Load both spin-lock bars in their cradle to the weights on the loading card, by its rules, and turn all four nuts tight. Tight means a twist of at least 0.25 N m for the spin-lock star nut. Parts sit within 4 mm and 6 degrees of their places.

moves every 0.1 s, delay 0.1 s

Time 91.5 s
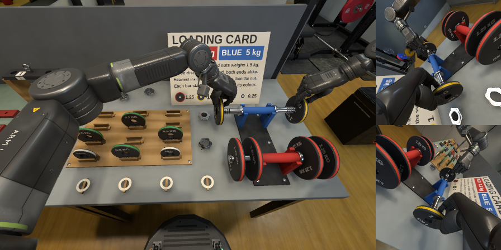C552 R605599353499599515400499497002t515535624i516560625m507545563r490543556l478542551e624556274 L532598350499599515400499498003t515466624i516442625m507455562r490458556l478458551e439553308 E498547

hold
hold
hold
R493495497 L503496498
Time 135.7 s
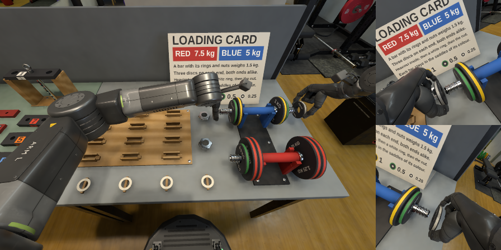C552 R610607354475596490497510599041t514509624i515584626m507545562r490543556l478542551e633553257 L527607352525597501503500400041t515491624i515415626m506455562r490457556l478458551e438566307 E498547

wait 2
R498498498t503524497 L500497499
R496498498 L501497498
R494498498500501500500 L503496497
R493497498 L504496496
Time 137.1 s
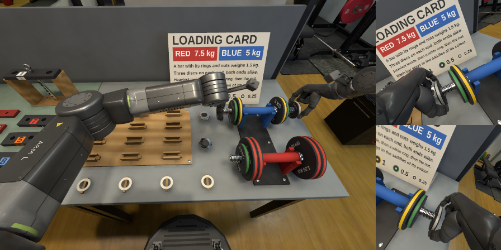C552 R605607353474596490498510599041t515508624i515584626m507545562r490543556l478542551e633553257 L532606351525597501503500400041t515491624i515415626m506455562r490457556l478458551e443566308 E498547

hold
hold
hold
R493498498 L505498499t503475497i502525497
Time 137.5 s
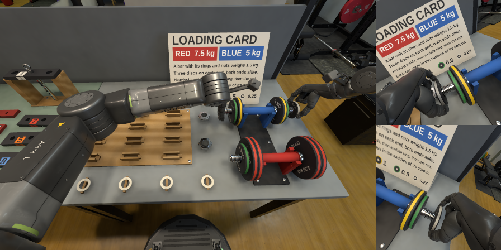C552 R604607354474596490498510599041t515508624i515584626m507545562r490543556l478542551e633553257 L532606351525597501503500400041t515491624i515415626m506455562r490457556l478458551e443566308 E498547

R486498498 L512498499e515495501
R479497498 L520498499e522489501
R477497498 L522498499e524485501
R480497498 L518497499e520489500
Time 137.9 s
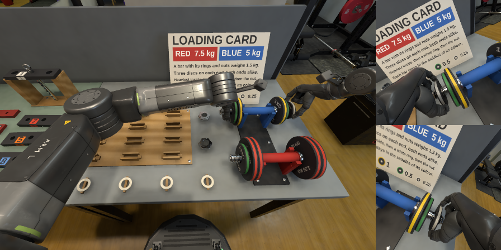C552 R598607353474596490498510599041t515508624i515584625m507545562r490543556l478542551e633553258 L539607351525597501503500400041t516491624i515415626m506455562r490457556l478458551e449563308 E498547

R486497498500499500500 L511498499e514495500
R493497499 L504497499
R497498499t502518498i502482498 L502498498t503480498i502520498
R499498499t502506500i501494500 L500498498t502493500i501507500
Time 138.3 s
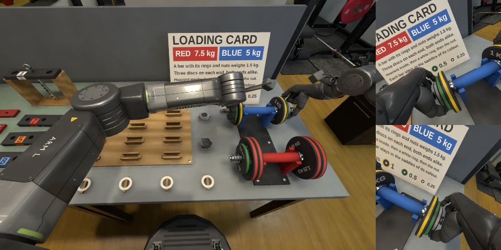C552 R595607353475596490497510599041t514508624i514584625m507545562r490543556l478542551e633553259 L542606351524597501504500400042t513491624i514415626m506455562r490457556l478458551e452561308 E498547

R500498499t501500500i501500500 L499498498t501500500i501500500
R500498499t500499500i500501500 Lt501501500i500499500
Rt500498500i500501500 Lt501502500i500498500
Rt500498500i500502500 Lt501502500i500498500
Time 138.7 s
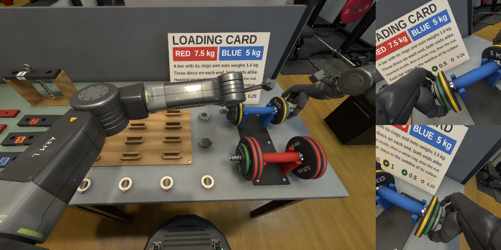C552 R595606353474596490497510599044t514506624i515587625m507545562r490543556l478542551e633553259 L541606351525597501503500400044t513493624i514413625m506455562r490457556l478458551e452561308 E498547

Rt500494500i500505500m500499502r500499501l500499501 Lt502507500i501495500m500501502r500501501l500501501
Rt500491500i500510500m500499506r500500503l500499504 Lt502512500i501489500m500501506r500503503l500500503
Ri500508500r500499504l500499503 Lt503512499i502488499r500502506l500501504
R500499499t501496500m500500506r500499503l501499505 Lt503509499i502490499m500500506r500501504l501502506
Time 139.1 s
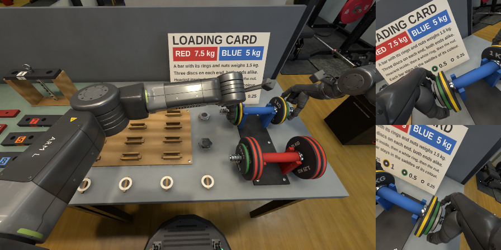C552 R595606353474596490497510599057t514498624i515596625m507544567r490543559l478540554e633553259 L542606351525597501503500400060t515504624i515402625m506456567r490460559l478458554e452561308 E498547

Rm500500506r500497504l501499504 Lt501501500i501496499m500500506r500500503
R500499499r500498504l501499504 Lt499497501i499503501r500500502l500500502
Rm500500503r500498503 L498499499i499506501m500500503r500500502l500500502
Rr500500502 Lr500500502
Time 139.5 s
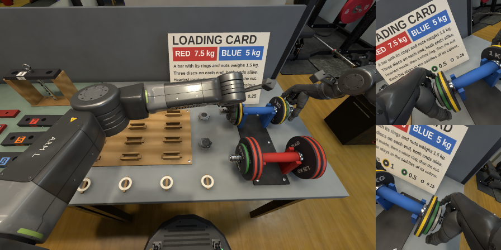C552 R595607353474596490497510599058t515497624i515596625m507544573r490539564l479539559e632553259 L541606351525597501503500400059t515504625i515402626m506456573r490460563l478460558e452561308 E498547

Rr500500502l500500501 Lr500500502
Lr500500502
R500496499 L498496499r500500502l501501501
R502491500 L496492499t500495501i500505501m500500499r500499500l501501500
R507481500 L491481499t500491501i500510501m500500497r500500497l501500497
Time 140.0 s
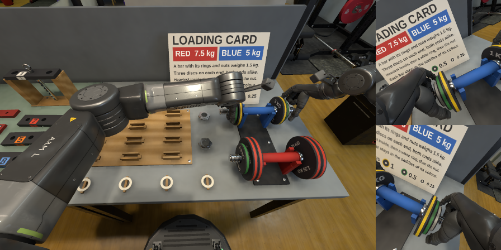C552 R596605353474596490497510599058t515497624i515596625m507544574r490540565l478539560e632553259 L541605351525597501503500400055t515501625i515406626m506456573r490460565l479461559e451561308 E498547

R512470501e501491498 L486470499r500500497l501500497
R515460501 L483459499m500500497r500500497
R514454500 L483455498t500507499i500492499m500500503r500500502l500500502e488475502
R512458499 L486458498r500500502l500500502
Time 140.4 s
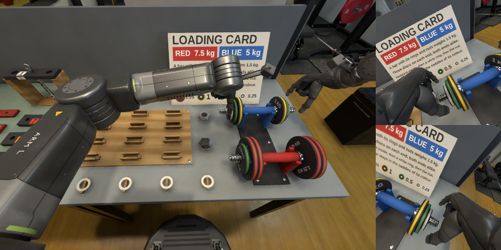C552 R602590354474596490497510599058t515497624i515596625m507544574r490540566l478539560e633549258 L535590351525597501503500400051t515498625i515408626m506456572r490460564l479461558e446554309 E498547

R508469499 L490470499
R504483499 L494483499m500500501r500500502l500500501
L497492500
hold
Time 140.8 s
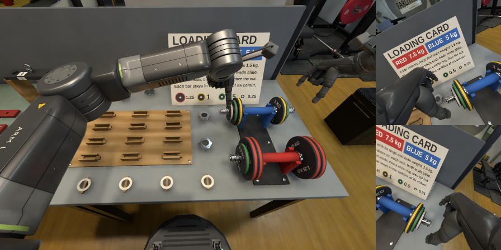C552 R604584354474596490497510599058t515497624i515596625m507544574r490540566l478539560e633548259 L533584351525597501503500400057t515502625i515404626m506456574r490460566l479461559e444550309 E498547

hold
R499498499
hold
Lt500501500i501498500m500500504
Lt500504500i504495500m499498521
Lt500507499i506492499m498477542
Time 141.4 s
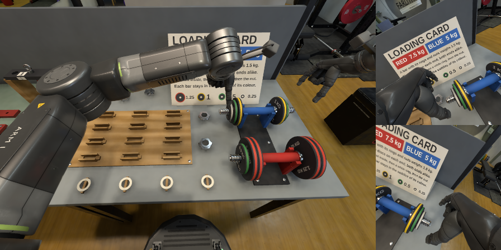C552 R604584354474596490497510599058t515497624i515596625m507544574r490540566l478539560e633548259 L533583351525597501503500400060t515504625i516402626m506457581r490460566l479461559e444550309 E498547

Lt500508498i507493498m500445544
Li505495499m501447528
Lm502465509
Lm501483500
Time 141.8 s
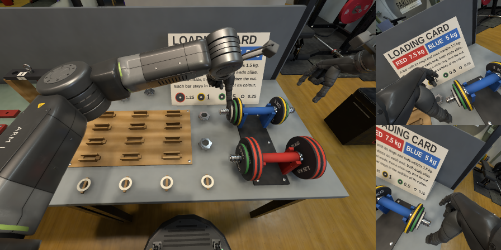C552 R604584354474596490497510599058t515497624i515596625m507544574r490540566l478539560e633548259 L533584351525597501503500400096t515511623i523394624m506405626r490460566l479461559e444550309 E498547

hold
hold
hold
Ri501501500m499500502
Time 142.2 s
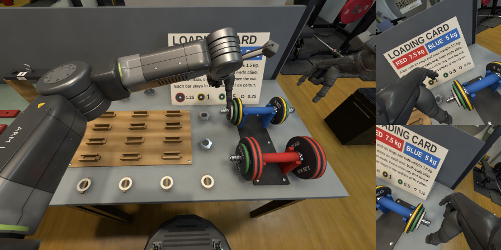C552 R604584354474596490497510599058t515497624i515596625m507544574r490540566l478539560e633548259 L533584351525597501503500400096t515512623i524394624m506394625r490460566l479461559e444550309 E498547

Rt500498500i503504500m499502516
Rt500494499i506507499m498516537
Rt500492499i507507499m500549547
Rt500493499i506505499m501558533
Rm502540512
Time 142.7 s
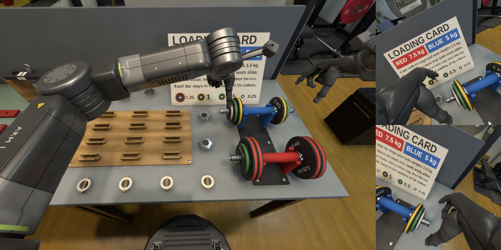C552 R604584354474596490497510599084t515490624i522604625m505573621r490540566l478539560e633548259 L533584351525597501503500400096t515512623i524394624m506394625r490460566l479461559e444550309 E498547

Rm501521501
Rm500508500
Rm500505500
hold
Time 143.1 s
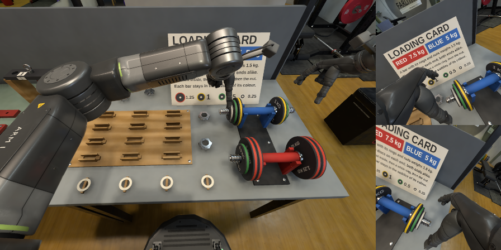C552 R604584354474596490497510599096t515488623i524605624m506606626r490540566l478539560e633548259 L533584351525597501503500400096t515512623i524394624m506394625r490460566l479461559e444550309 E498547

B500498500
B500490500
B499477500
B499464499
